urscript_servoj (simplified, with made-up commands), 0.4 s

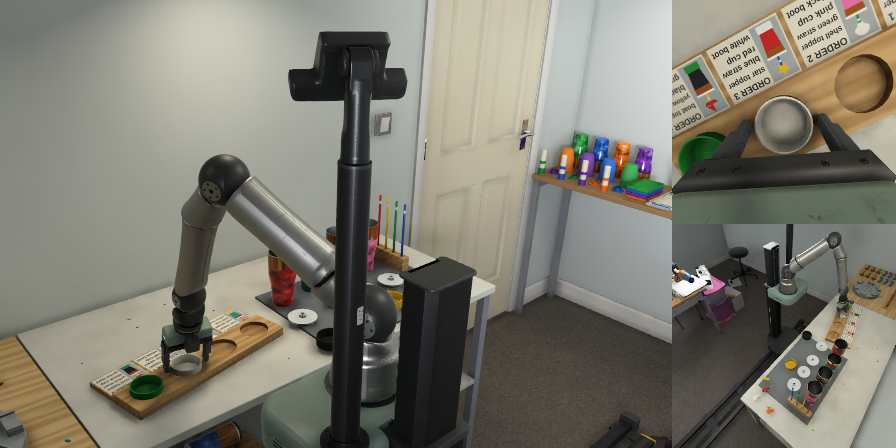R joints -35 45 -16 117 19 7 17, 515 156 45, 27 -5 -96, -17 -98 0, 90. Torso joints 587. Base. Camera -763 798 986, 70 -61 -38, -65 -76 2
servoj([-0.6182, 0.7861, -0.2804, 2.0361, 0.3274, 0.1157, 0.2948])
rq_move(47)
set_torso([0.587])
set_base([0.000, 0.000, 0.0000])

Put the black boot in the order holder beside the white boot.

servoj([-0.5374, 0.6344, -0.2947, 2.1438, 0.2889, 0.1614, 0.2375])
rq_move(40)
